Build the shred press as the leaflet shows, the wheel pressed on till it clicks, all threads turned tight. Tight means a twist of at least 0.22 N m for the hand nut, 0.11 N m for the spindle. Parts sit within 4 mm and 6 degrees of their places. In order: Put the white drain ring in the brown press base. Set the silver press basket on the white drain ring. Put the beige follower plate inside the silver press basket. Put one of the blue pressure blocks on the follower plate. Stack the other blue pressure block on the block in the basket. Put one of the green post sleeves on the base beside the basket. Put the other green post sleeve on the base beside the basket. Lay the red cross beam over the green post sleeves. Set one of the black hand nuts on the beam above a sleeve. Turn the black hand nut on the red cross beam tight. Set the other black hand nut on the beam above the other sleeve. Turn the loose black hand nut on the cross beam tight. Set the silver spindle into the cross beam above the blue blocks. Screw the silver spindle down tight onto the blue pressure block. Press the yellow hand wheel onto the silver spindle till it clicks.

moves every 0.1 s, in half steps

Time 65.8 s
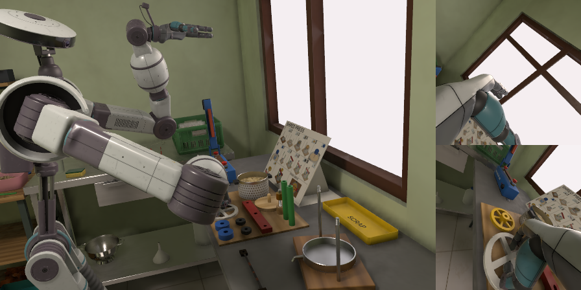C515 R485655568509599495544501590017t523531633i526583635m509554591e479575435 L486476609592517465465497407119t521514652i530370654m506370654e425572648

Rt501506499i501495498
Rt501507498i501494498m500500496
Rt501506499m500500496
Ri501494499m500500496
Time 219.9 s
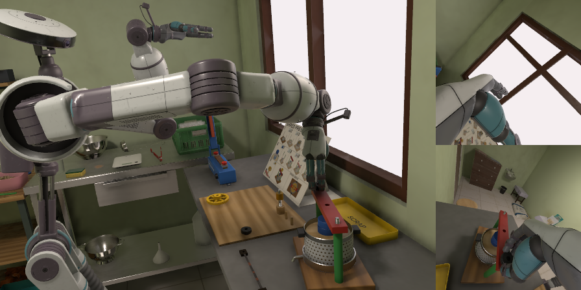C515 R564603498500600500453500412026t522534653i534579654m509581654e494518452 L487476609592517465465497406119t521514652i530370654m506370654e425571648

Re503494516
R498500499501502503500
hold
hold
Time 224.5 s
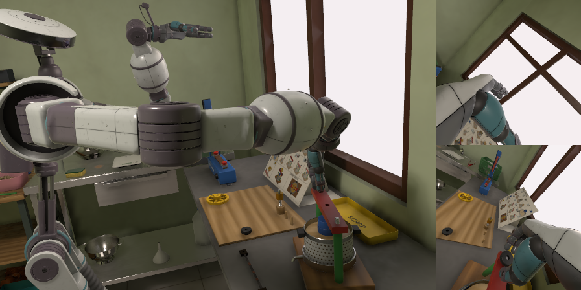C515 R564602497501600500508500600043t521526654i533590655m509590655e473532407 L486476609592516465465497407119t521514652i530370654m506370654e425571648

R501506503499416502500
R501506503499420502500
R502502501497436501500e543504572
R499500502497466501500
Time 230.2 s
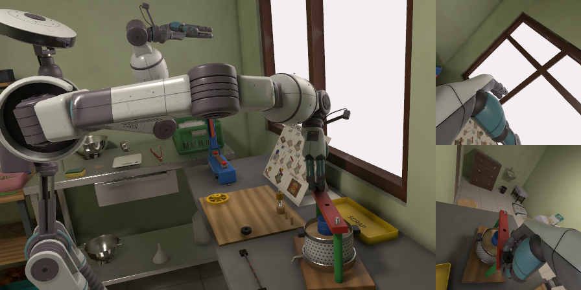C515 R564604498501600500458501409027t521534653i534581654m509581654e494521452 L486476609592517465465497406119t521514652i530370654m506370654e425572648

R501500498499518502500e504492518
hold
hold
R499500497501500503500t503514497i499495499m500495498
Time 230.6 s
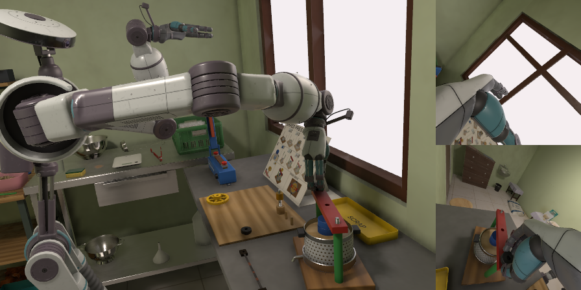C515 R565604498501600500451500413027t520534653i534581654m509582654e495520454 L486476609592517465465497407119t521514652i530370654m506370654e425572648

Rt501505499i500498500m500498500
Rt500499500i500501500m500501500e499488504
R499500497
Ri500501500m500501500
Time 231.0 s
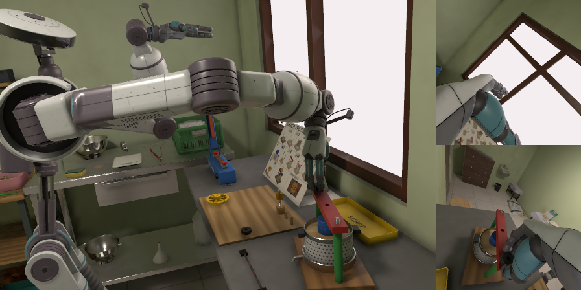C515 R565603498501600500450500413030t520532653i534582654m509583654e494518454 L486476609592516465465497407119t521514652i530370654m506370654e425571648

Rt501500500i500501500m500501500
Rt500499500i500503500m500503500
Rt501494500i500507500m500506500
Rt501493500i500506500
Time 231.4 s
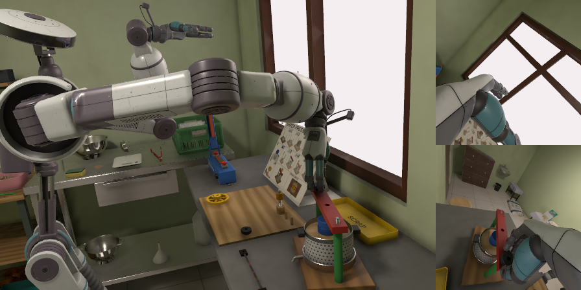C515 R565604498500600500451500413038t521528653i534587654m509587654e495518454 L486476609592517465465497407119t521514652i530370654m506370654e425572648

Rt501495500
Rt500499500
Rt500501500
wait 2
Re500488506
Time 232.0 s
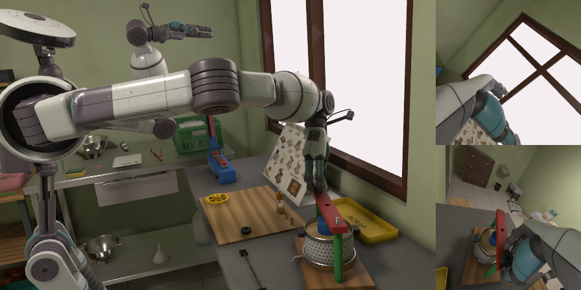C515 R564604498500600500451500413043t521526653i534589654m509589654e495518454 L486476609592517465465497407119t521514652i530370654m506370654e425572648

R500498500
R501492503500498500500
R500496500500472500500
R500496500500442500500
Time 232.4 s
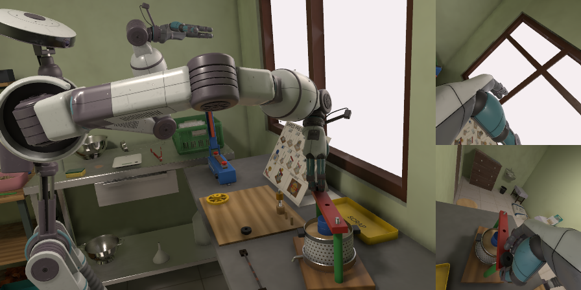C515 R565603498500600500464500407043t521526653i534589654m509589654e494516454 L487476609592517465465497407119t521514652i530370654m506370654e425572648

R498496499498418499500
R498494499499402497500
R496496499501396498500
R498498499501394498500e463478409
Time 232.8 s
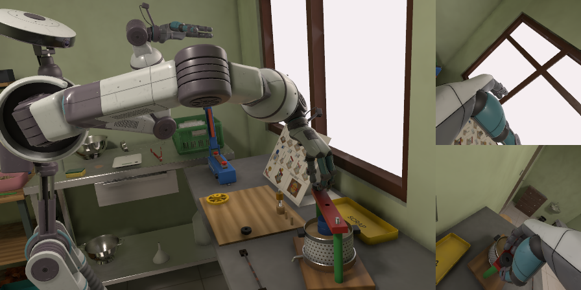C515 R564602498500600500534500406043t521526653i534589654m509589654e489511441 L486476609592516464464497407119t521514652i530370654m506370654e425572648

R498500499500394500500
R498500499500394500500
R499500497503394499500
R499500497503394499500
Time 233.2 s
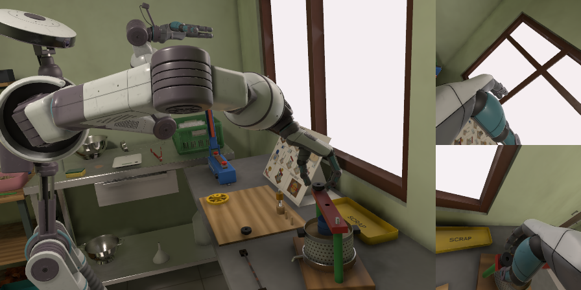C515 R564603498499600499587500450043t521526653i534589654m509589654e480510420 L486476609592516464464497407119t521514652i530370654m506370654e425572648

R499498497503400499500e444516411
R501498498503406499500e452508431
R503498499504416499500e460500449
R503502499504430499500
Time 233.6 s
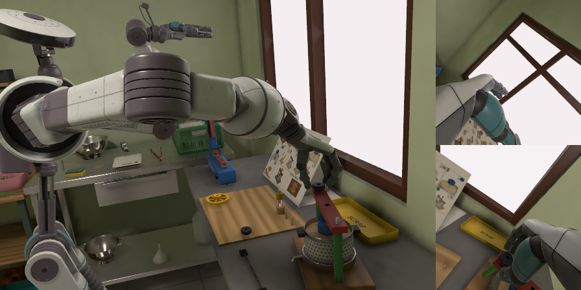C515 R564603498500600499597501524043t521526653i534589654m509589654e471512406 L486476609592517465464497407119t521514652i530370654m506370654e425572648

R503498499504440499500
R501502496502442501500
R503500497502444501500
R503500497502448501500e498528493
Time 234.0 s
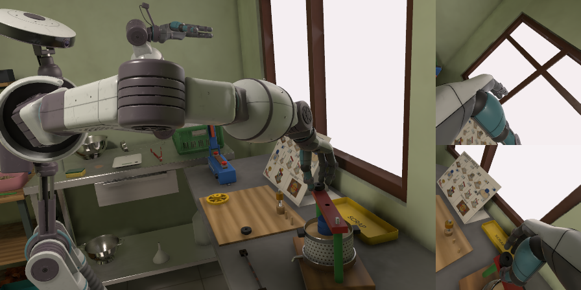C515 R564602497500600499578500563043t521526653i534589654m509589654e468514403 L486476609592517465465497407119t521514652i530370654m506370654e425572648

R503502499502448501500e502546494
R503502499502448501500e505556497
R503502499502444501500e511558506
R503502499502440501500
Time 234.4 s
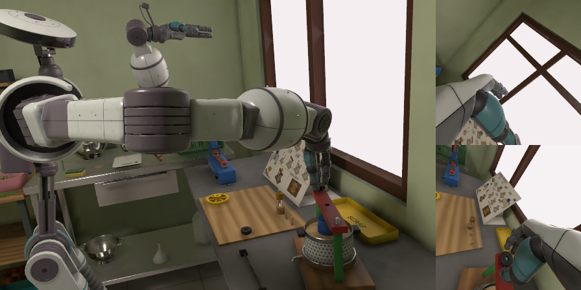C515 R564603497501600500551500586043t521526653i534589654m509589654e469525402 L486476609592517465465497407119t521514652i530370654m506370654e425572648

R503504499499438502500
R502502501499432502500
R501502503499422502500
R501506503499416502500e551518574
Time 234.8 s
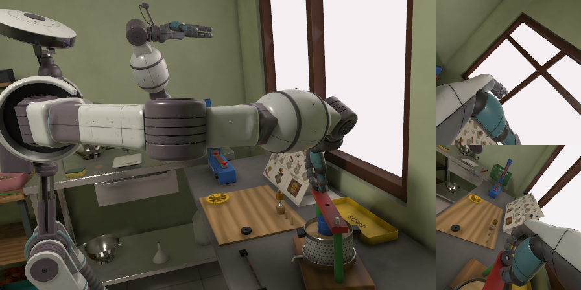C515 R564603497501600500502500600043t521526653i534589654m509589654e476531410 L486476609592517465465497407119t521514652i530370654m506370654e425571648

R501506503497418501500
R501502503497432501500
R499502502497462503500
hold
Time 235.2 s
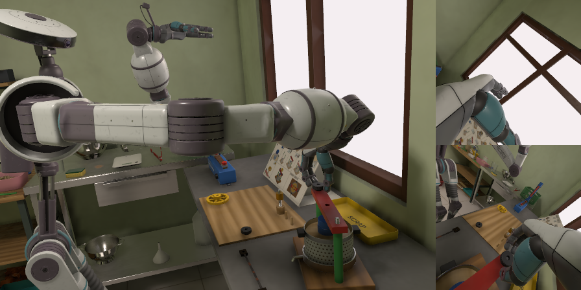C515 R565604498500600501455499589043t521526653i534589654m509589654e484534424 L487476609592517465465497407119t521514652i530370654m506370654e425571648

R499500497497500501500
hold
hold
Rt500501500i500501500
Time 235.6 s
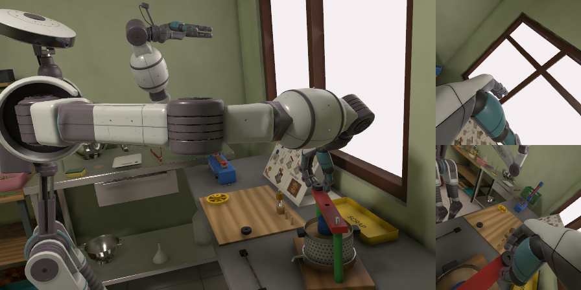C515 R564604497500600500455500590043t521526653i534589654m509589654e484533424 L486476609592517465465497407119t521514652i530370654m506370654e425571648

Rt500505500i500497500m500496500
R500498500m500495500
Rt500505500i500496500
Rt500504500i500496500m500495500
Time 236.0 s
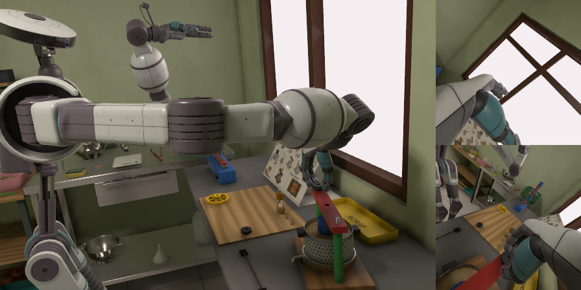C515 R564603497500600500456500590033t521532653i534586654m509585654e484533425 L486476609592517465465497407119t521514652i530370654m506370654e425571648

Rt500504500m500495500
Rt500504500i500497500m500500501
Rt500499500i500496501m500501500
Rt500501499i499501500m500498499
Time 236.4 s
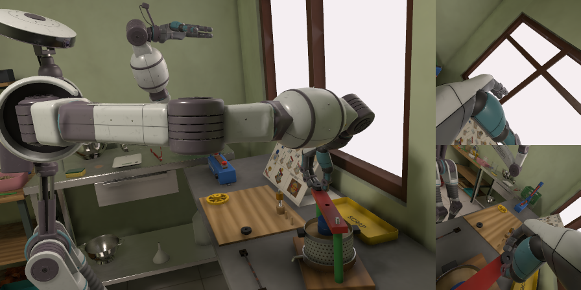C515 R564603497500600500456500590030t521533653i534583655m509584655e484533424 L486476609592517465465497407119t521514652i530370654m506370654e425572648

Rt500508498i499498499m500494498
Rt501514497i499496498m500493498
Rt501512497i499495499
hold
Rt501511497i499495499m499493498
hold
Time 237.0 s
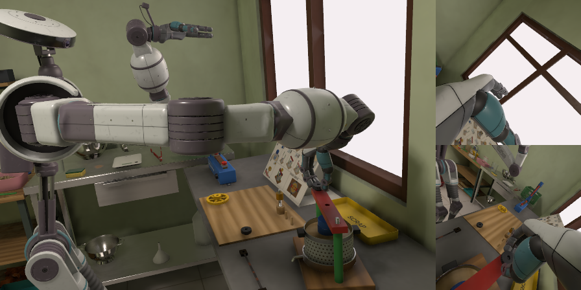C515 R564604497500600500456500590027t521535653i533584654m509582654e484533424 L486476609592517465465497407119t521514652i530370654m506370654e425571648

R500500500500522500500t501512498i500494499
R500498500500552500500t501512497e468488445
R499498497501574498500t501514497
R499498497503584499500t501515496i499493498m500493497e449480421
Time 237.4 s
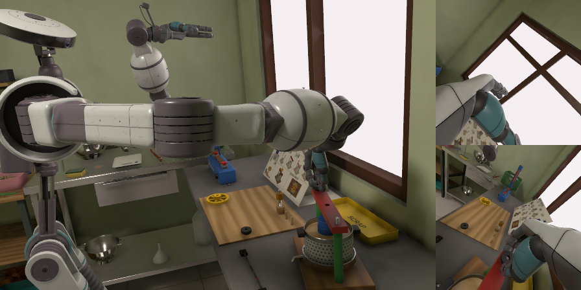C515 R564604497500600499487501599026t522535653i534583654m509582654e479532415 L486476609592516464464497407119t521514652i530370654m506370654e425572648

R499498497503584499500t501516496m500492497
R500498500503574499500
R500496500503566499500
R500496500503564499500e474476470
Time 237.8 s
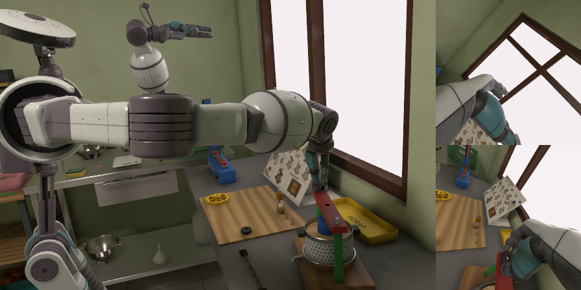C515 R564604497499600499542501591026t521536653i534583654m509582654e470528404 L486476609592516464464497407119t521514652i530370654m506370654e425572648

R502496501501560496500
R500496500501556498500
R500498500501556498500
R502498501500556500500
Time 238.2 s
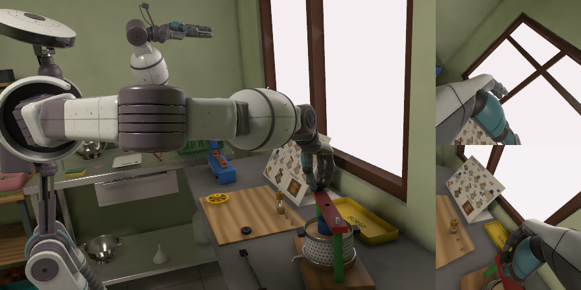C515 R564604497500600500580500560026t522536653i534583654m509581654e467523400 L486476609592516465465497407119t521514652i530370654m506370654e425571648

R502498501500558500500
R502498501501562498500
R502496501501564498500
R502496501500570500500
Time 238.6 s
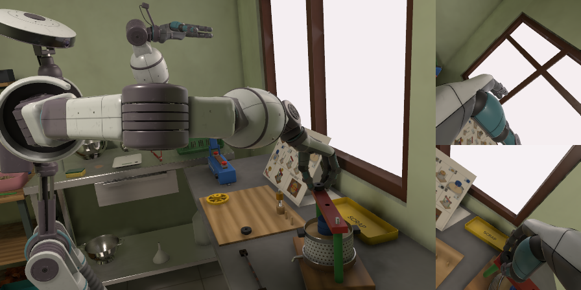C515 R564604497499600500598500519026t522536653i534583654m509581654e469523402 L486476609592517465465497407119t521514652i530370654m506370654e425571648

R502498501500580500500e533492541
R503498503500590500500
R504498501500600500500e555490576
R504498501497604501500
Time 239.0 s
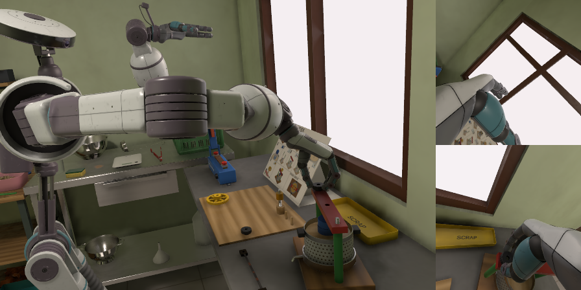C515 R564604498500600502592501461026t521535653i534582654m509581654e477522413 L486476609592516465465497406119t521514652i530370654m506370654e425571648

R504498501497606501500e560498598
R504498501497608501500
R502498501497608503500e548510601
R503500499499606504500
